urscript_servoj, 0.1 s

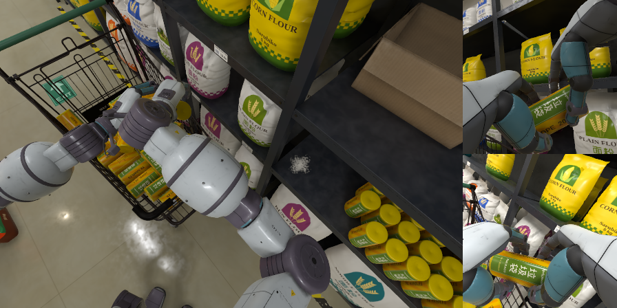R joints 72 20 -64 114 17 -86 67, 691 124 1080, 26 16 -95, 95 12 28, 51, tips 22 22 153, 30 93 154, 5 93 154. L joints 25 42 -23 125 -5 -39 75, 694 179 1053, 66 -42 -62, -74 -22 -64, 55, tips 21 -18 153, 30 -94 154, 6 -94 154. Torso joints 528. Base. Camera 349 -226 1675, 42 19 -89, 44 -90 2
servoj([1.2651, 0.3567, -1.1158, 1.9853, 0.2973, -1.5076, 1.1645]) # right
rq_move(146) # right
set_thumb([0.022, 0.022, 0.153]) # right
set_index([0.030, 0.093, 0.154]) # right
set_middle([0.005, 0.093, 0.154]) # right
servoj([0.4344, 0.7401, -0.3933, 2.1811, -0.0927, -0.6740, 1.3018]) # left
rq_move(137) # left
set_thumb([0.021, -0.018, 0.153]) # left
set_index([0.030, -0.094, 0.154]) # left
set_middle([0.006, -0.094, 0.154]) # left
set_torso([0.528])
set_base([0.000, 0.000, 0.0000])

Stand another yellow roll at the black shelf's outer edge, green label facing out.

servoj([1.2656, 0.3572, -1.1151, 1.9864, 0.3001, -1.5082, 1.1630]) # right
rq_move(178) # right
set_thumb([0.023, 0.044, 0.149]) # right
set_index([0.030, 0.077, 0.151]) # right
set_middle([0.006, 0.085, 0.152]) # right
servoj([0.4317, 0.7430, -0.3904, 2.1840, -0.0914, -0.6741, 1.3027]) # left
rq_move(119) # left
set_thumb([0.021, -0.013, 0.153]) # left
set_index([0.030, -0.101, 0.154]) # left
set_middle([0.006, -0.100, 0.154]) # left
set_base([0.000, 0.000, 0.0001])
